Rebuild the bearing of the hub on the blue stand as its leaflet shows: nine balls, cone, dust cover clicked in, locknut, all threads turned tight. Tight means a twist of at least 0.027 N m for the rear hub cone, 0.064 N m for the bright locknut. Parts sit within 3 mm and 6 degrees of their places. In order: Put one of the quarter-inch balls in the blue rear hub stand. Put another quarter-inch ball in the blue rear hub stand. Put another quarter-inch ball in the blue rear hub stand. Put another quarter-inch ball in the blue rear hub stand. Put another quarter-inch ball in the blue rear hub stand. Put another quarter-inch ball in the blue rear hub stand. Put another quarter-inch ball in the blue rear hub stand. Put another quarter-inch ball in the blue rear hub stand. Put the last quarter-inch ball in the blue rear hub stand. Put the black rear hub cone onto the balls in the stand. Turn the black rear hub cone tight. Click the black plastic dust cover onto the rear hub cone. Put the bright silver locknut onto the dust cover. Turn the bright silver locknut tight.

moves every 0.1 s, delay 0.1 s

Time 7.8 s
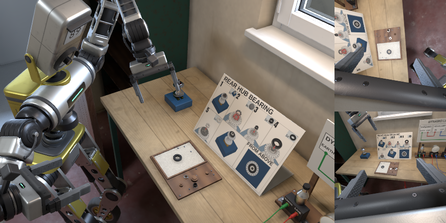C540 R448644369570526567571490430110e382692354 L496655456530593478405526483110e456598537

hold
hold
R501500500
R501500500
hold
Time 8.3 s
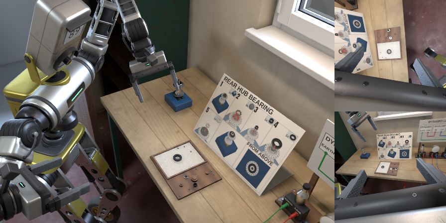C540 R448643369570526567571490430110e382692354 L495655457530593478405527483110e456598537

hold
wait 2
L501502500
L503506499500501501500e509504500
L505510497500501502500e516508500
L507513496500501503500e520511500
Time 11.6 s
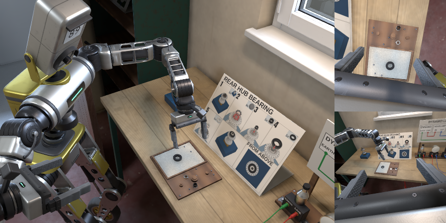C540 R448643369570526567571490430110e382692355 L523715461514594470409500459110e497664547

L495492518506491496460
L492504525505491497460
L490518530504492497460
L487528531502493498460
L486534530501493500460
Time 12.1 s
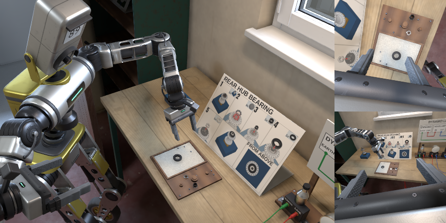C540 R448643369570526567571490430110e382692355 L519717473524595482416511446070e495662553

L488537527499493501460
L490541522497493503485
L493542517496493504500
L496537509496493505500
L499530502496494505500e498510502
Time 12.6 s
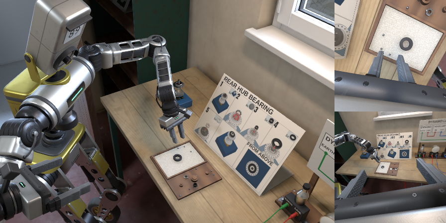C540 R448643369570526567571490430110e382692355 L513738486522596481424505435029e489672566

L501522499e500507499
L502514498e501507496
L502510497e501506497
L502509498e501504497
L501505498e501501498
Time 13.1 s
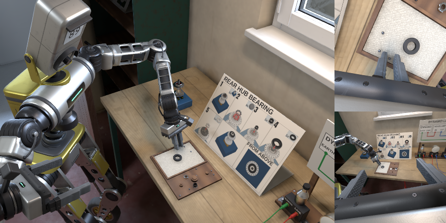C540 R448643369570526567571490430110e382692354 L514748485520596479427500432015e489677565

L501503499
hold
hold
hold
L500500500500499500485
hold
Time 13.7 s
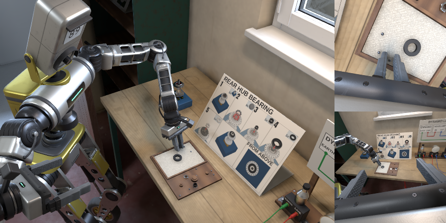C540 R448643369570526567571490430110e382692354 L514749485520596479427500432015e489677564

hold
hold
L500498500
L500495500
L500486505501500499500
L501472513504500498500
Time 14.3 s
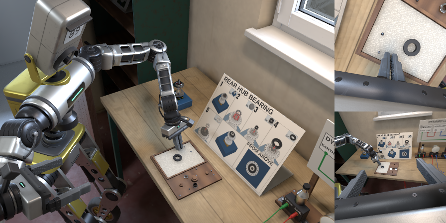C540 R448643369570526567571490430110e382692354 L514748485520596479427500431005e489677564

L502464523506499498500
L503464534506499497500
L503466542506499497500
L503469545506499497500
L503472547506499498500
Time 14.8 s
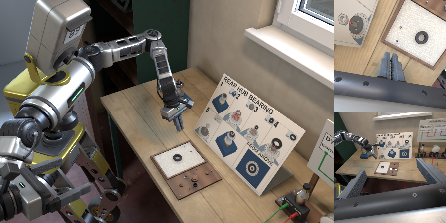C540 R448643369570526567571490430110e382692354 L515731499525596488429510431005e483668575

L503474548506499500500
L502475549505499501500
L502476549504500502500
L502477549503500504500
L502477549502499505500
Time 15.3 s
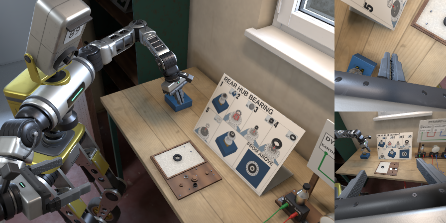C540 R448643369570526567571490430110e382692354 L517716526526597497429517431005e467664590

L501478549502500506500
L500479550502500508500
L500484548501500509500
L501492545500500509500
L500501536501500509500
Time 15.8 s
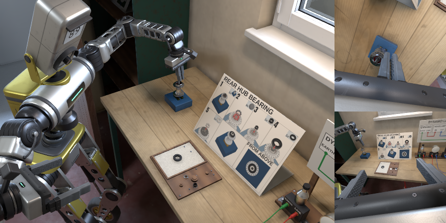C540 R448643369570526567571490430110e382692354 L517704553513599499428509432005e454664598

L499511522501500509500
L499512510501500507500
L499506503
hold
L500501500
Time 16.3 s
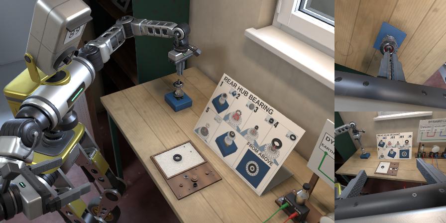C540 R448643369570526567571490430110e382692354 L516707564500600500427500432005e454664598

hold
L502507498
L505518495
L505524494
L502521497
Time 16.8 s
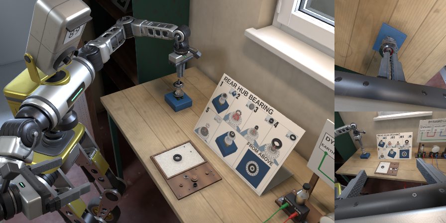C540 R448643369570526567571490430110e382692354 L517711563500600500427500432005e455664598

L500516500
L499512501
L499509501
L499505501
L500502500
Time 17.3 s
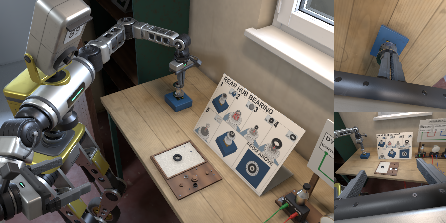C540 R448643369570526567571490430110e382692354 L518720563500600500427500432005e455665598

L500501500
hold
L500500500
hold
L500500500500500500510
hold
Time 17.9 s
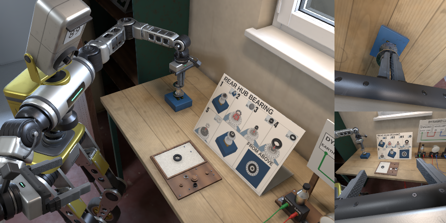C540 R448643369570526567571490430110e382692354 L518721563500600500427500432005e455665598

hold
hold
L500498500
L500494500
L500489500
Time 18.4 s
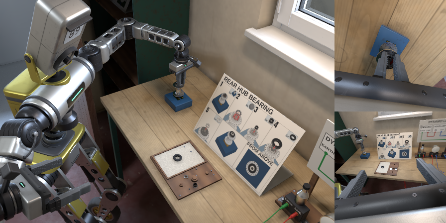C540 R448643369570526567571490430110e382692354 L518720563500600500427500432015e455665598

L500485500
L501483496500500499500
L503482488499500496500
L504486476499500493500
L505496463499500492500
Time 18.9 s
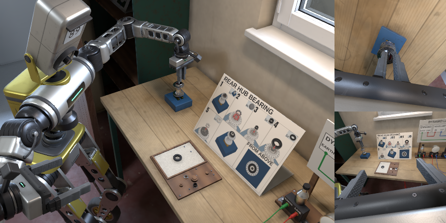C540 R448643369570526567571490430110e382692354 L518712560503600499427502432015e455665597

L506505454499500493500
L507509451499500493500
L507511450498500493500
L506512450498500493500
L506512450498500494500e528502480
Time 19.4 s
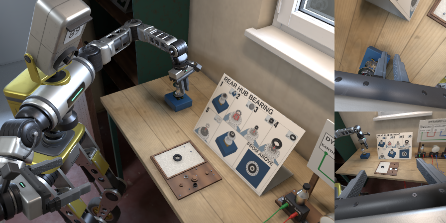C540 R448643369570526567571490430110e382692354 L522714536517599498428511431015e465665592

L505512450498500495500e528501477
L505511451497500495500e527502475
L505513451497500496500
L506513450496501497500
L505513450496501498500
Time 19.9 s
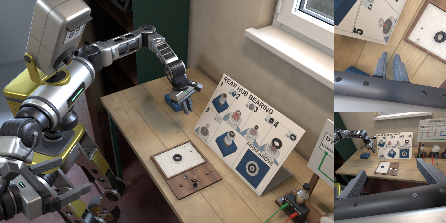C540 R448643369570526567571490430110e382692354 L525721509526596494429515431015e481667578

L504514451496500499500
L504515451495501500500
L505516451495501500500
L505517452495501501500e514508464
L505520453495501501500
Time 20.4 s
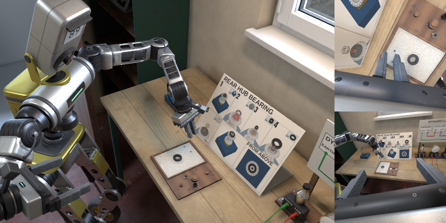C540 R448643369570526567571490430110e382692354 L527729481527595486429510431015e493673558

L505523455494501501500
L504526462494501501500
L505526473495501501500
L504522485496501501500
L504517493
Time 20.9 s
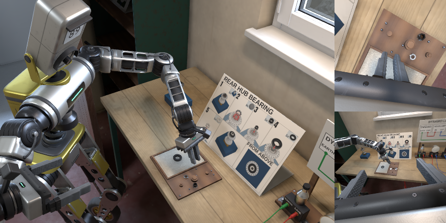C540 R448643369570526567571490430110e382692354 L530742459524594476427502431015e496680541

L503512497
L503509498
L502506498
L501504499
L501502500
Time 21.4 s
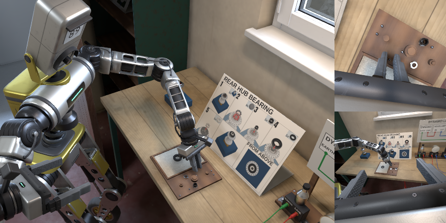C540 R448643369570526567571490430110e382692354 L531749456524594474427500432015e496684538

hold
hold
hold
L500500500500500500485
hold
hold
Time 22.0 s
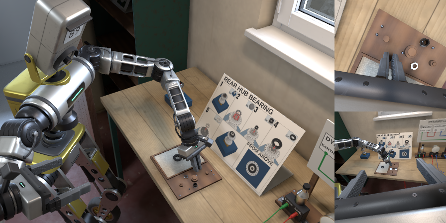C540 R448643369570526567571490430110e382692354 L532749456524594474427500432005e496684538

hold
L500498500
L500494500
L499486506502503499500
L498475515505508497500
L496470526507511496500
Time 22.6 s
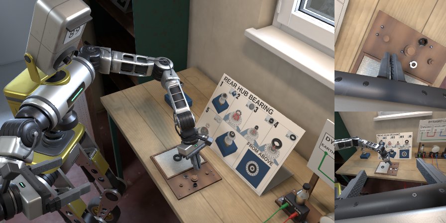C540 R448643369570526567571490430110e382692354 L531746457524594475426501433005e496683539

L494471537509512496500
L494475544509512496500
L493478547509512496500
L492481549509513497500
L492483549509513498500
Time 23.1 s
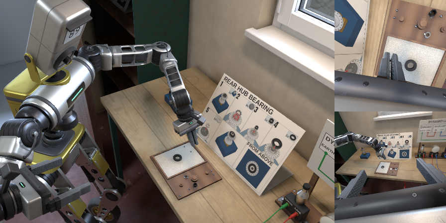C540 R448643369570526567571490430110e382692354 L528731477528595484414517452005e494672556

L492484550509513499500
L492485550509513500500e479486536
L492486550508513500500
L492487550507513501500
L491486550507513503500
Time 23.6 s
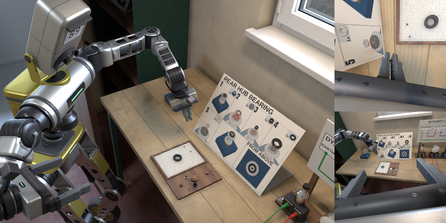C540 R448643369570526567571490430110e382692354 L524722505527596492406525479005e482666576

L491486550507513504500
L491487550506513505500
L490487550505513506500
L491487549504514506500
L491488549504514506500
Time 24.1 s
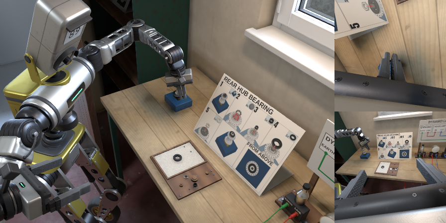C540 R448643369570526567571490430110e382692354 L519715532519598496402519506005e465664592

L490490549504514507500
L490493548503514508500
L492501540503514508500
L494511528502514507500
L497517515502511505500
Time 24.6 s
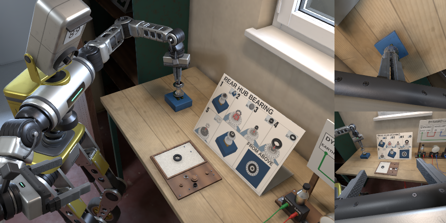C540 R448643369570526567571490430110e382692354 L513711558505600499406505532005e452665599

L499517506
L501515502
L501513501500500500500
L500509501
L500505500
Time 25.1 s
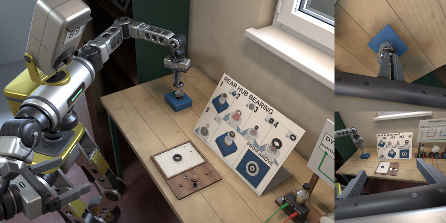C540 R448643369570526567571490430110e382692354 L513719562500600500409500542005e451665599

L500503500
hold
hold
hold
L500499500500500500510
hold
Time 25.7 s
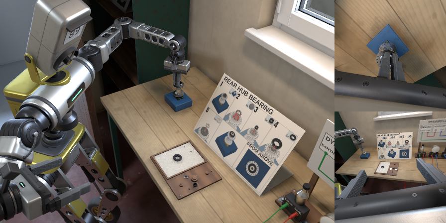C540 R448643369570526567571490430110e382692354 L513721563500600500409500542005e451665599

L500500500
hold
L500498500
L500494500
L500489500
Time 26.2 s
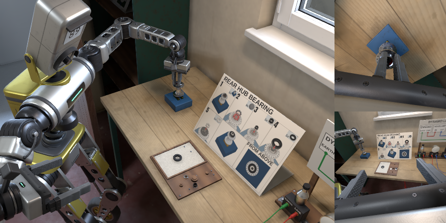C540 R448643369570526567571490430110e382692354 L513720563500600500409500542015e451665599

L500486500
L501483495500500499500
L503481486499499496500
L504486473498499494500
L505497459498499493500
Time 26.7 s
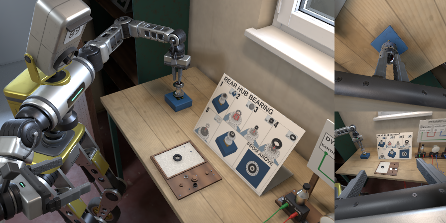C540 R448643369570526567571490430110e382692354 L513712560503600499409503541015e451665599

L506505449498498493500
Re500499500 L506509446498498493500e527496486
L506509446498499493500
L506509446498499493500
L505511445497499495500
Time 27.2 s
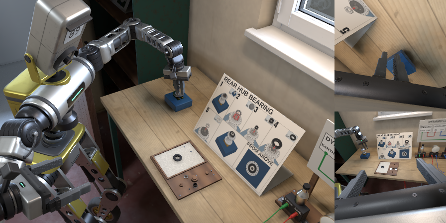C540 R448643369570526567571490430110e382692354 L517714533516599496409516538015e464663593

L505511445496499496500
L505511446496498497500e533500467
L505511446496499499500
L505510446496499500500
L504511446495499502500
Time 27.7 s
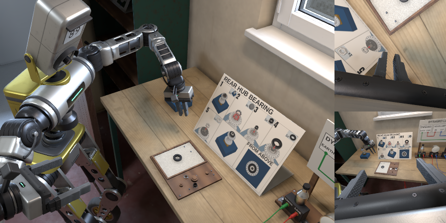C540 R448643369570526567571490430110e382692354 L519720503523597491409524535015e483664576

L504511446495499503500
L503512446494500504500
L503513446494500506500
L502514446494500507500e513509457
L502515446494500508500e510509455
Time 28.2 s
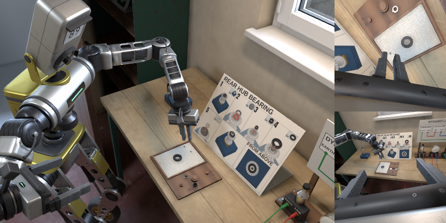C540 R448643369570526567571490430110e382692354 L521727473516597482407521531015e495669552

L502516447493500509500
L501519448493500509500
L501522449493500510500
L501523456493500510500
L500525468493500509500
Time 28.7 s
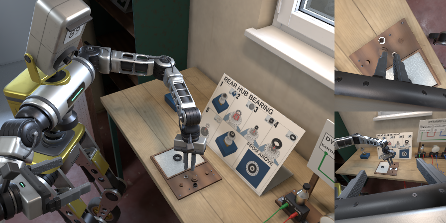C540 R448643369570526567571490430110e382692354 L522737443498596471405507529015e498677526

L499523480495500506500
L499517490
L499512495
L500509498
L500507498
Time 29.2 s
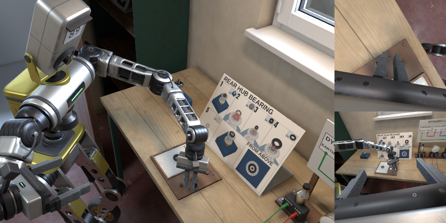C540 R448643369570526567571490430110e382692354 L521747433489593465404500529015e495685515

L500504498
L500502499
hold
hold
hold
L500500501500500500485
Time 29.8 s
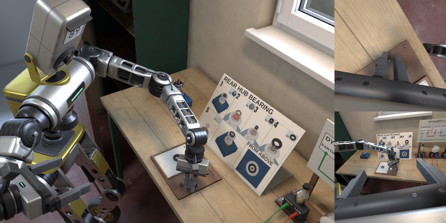C540 R448643369570526567571490430110e382692354 L521749432489593465404500529015e494686514

hold
L500500500
hold
L500498500
L500494500
L500486506501501498500
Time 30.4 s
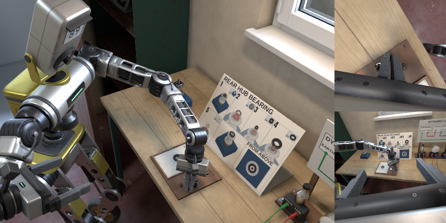C540 R448643369570526567571490430110e382692354 L521749432489593465404500529005e494686515

L500477516503505493500
L500473528504508490500
L499475540505508489500
L498478547506508489500
L498481550507508489500
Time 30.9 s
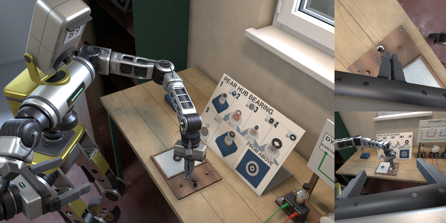C540 R448643369570526567571490430110e382692354 L521737444500595470408512538005e498678528

L498483551507508490500
L498485552507508490500
L497486552507508491500
L497487552507508492500
L497487552507509493500
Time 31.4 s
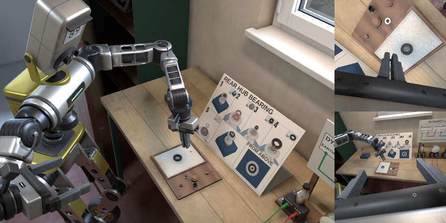C540 R448643369570526567571490430110e382692354 L520728472516597481419524553005e495669552

L497488552508509495500
L497489552507508496500
L497489552506509497500
L496489553506509499500
L495489552506509500500e469492533
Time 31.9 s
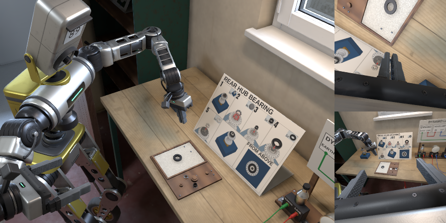C540 R448643369570526567571490430110e382692354 L518721500523597489432524569005e483665575

L495489551506509501500
L495489551505509503500
L495489552505509504500
L495490552504509505500
L494490551504509506500
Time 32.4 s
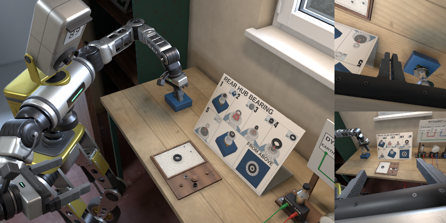C540 R448643369570526567571490430110e382692354 L515715529519598495444515582005e465663592

L494490551504509506500
L495491550503510506500
L495494550503510507500
L495501542503509507500
L495512528503509506500
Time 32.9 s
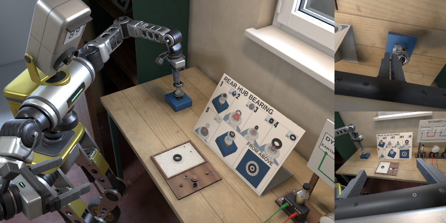C540 R448643369570526567571490430110e382692354 L512710557507600498459505591005e450665600

L498518515502508505500
L500518506
L502515502
L501512501
L501508500
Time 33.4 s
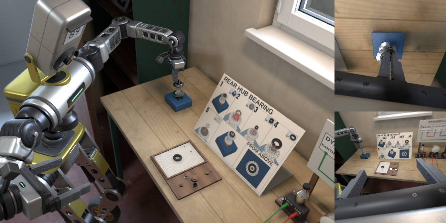C540 R448643369570526567571490430110e382692354 L511718566499600500469500595005e448666600

L500505499
L500503499
hold
hold
hold
